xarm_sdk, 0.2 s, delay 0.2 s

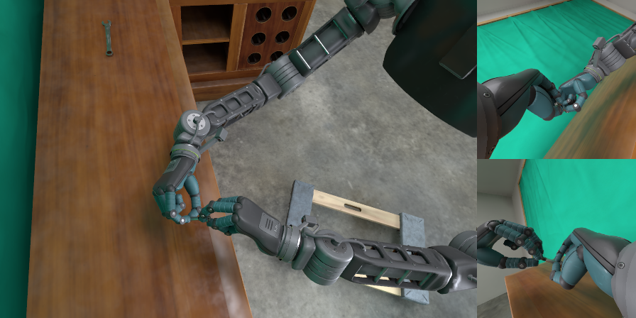R 735 -95 1055, 26 87 -42, 82 3 58, 0, tips 18 35 106, 20 50 107, 6 45 63, -10 43 56. L 699 -74 1083, 58 -59 -56, -15 60 -78, 5, tips 15 -36 123, 24 -54 125, 6 -57 125, -10 -42 56. Base. Camera 827 66 1629, -40 -33 -85, -78 62 13
right.set_servo_cartesian([734.9, -95.4, 1055.5, 125.7, -44.6, 136.4])
right.set_gripper_position(0)
right.move_thumb(17.7, 34.8, 106.0)
right.move_index(19.6, 50.1, 106.7)
right.move_middle(6.5, 44.6, 62.6)
right.move_ring(-10.0, 43.1, 56.1)
left.set_servo_cartesian([699.1, -73.6, 1083.2, -125.6, 15.2, -146.0])
left.set_gripper_position(42)
left.move_thumb(15.1, -35.8, 123.4)
left.move_index(23.6, -54.2, 124.9)
left.move_middle(6.4, -56.8, 124.9)
left.move_ring(-10.2, -42.4, 56.0)
base.move(0.0, 0.0, 0.0)

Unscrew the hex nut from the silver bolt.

right.set_servo_cartesian([735.8, -96.2, 1055.7, 125.7, -44.6, 136.4])
right.move_thumb(21.1, 53.0, 96.8)
right.move_index(24.6, 30.1, 87.6)
right.move_middle(6.4, 44.1, 62.8)
left.set_servo_cartesian([696.5, -76.0, 1085.1, -124.3, -6.2, -131.0])
left.set_gripper_position(0)
left.move_thumb(16.3, -47.3, 119.5)
left.move_index(22.1, -48.8, 122.1)
left.move_middle(6.0, -50.3, 122.0)
left.move_ring(-10.2, -41.7, 56.4)
base.move(-0.1, 0.0, 0.0)
